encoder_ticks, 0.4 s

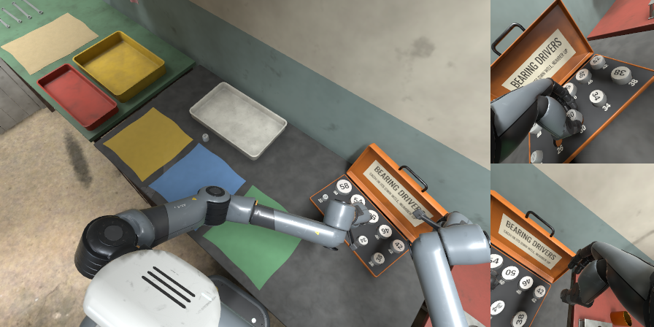R joints 20 81 -17 118 51 -77 62, 573 -394 233, 0 0 -100, 92 -39 1, 43, tips 16 17 123, 26 76 125, 6 76 124, -13 40 67. L joints 56 -2 -67 67 24 -60 48, 563 -230 42, 0 0 -100, -84 55 0, 22, tips 17 -27 123, 25 -64 124, 6 -67 124, -14 -43 56. Torso joints 659. Base. Camera 133 -75 977, 40 26 -88, 54 -84 0
2271,2964,1856,3390,2633,1175,2749,43,16,17,123,26,76,125,6,76,124,-13,40,67,2684,2027,1285,2806,2316,1362,2595,22,17,-27,123,25,-64,124,6,-67,124,-14,-43,56,659,0,0,2048

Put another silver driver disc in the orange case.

2271,2964,1855,3390,2632,1175,2749,44,16,17,123,26,76,125,6,76,124,-13,40,66,2696,2037,1258,2804,2331,1377,2616,6,17,-38,120,25,-61,123,6,-60,121,-13,-43,56,660,0,0,2048
